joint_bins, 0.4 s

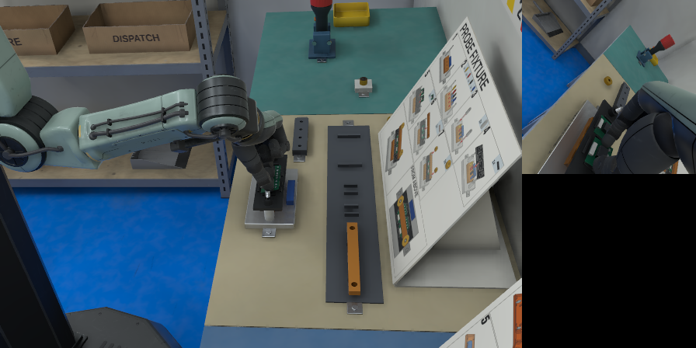R joints -11 4 104 38 -96 -92, 480 204 78, 24 7 -97, -28 96 0, 6, tips 20 37 149, 21 72 150, 8 53 81, -13 49 72. Torso joints 723. Camera 841 -585 771, -34 71 -62, 92 37 -8

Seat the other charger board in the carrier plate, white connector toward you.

127 128 126 128 127 130 0 128 128 128 128 128 128 128 128 128 128 128 128 128
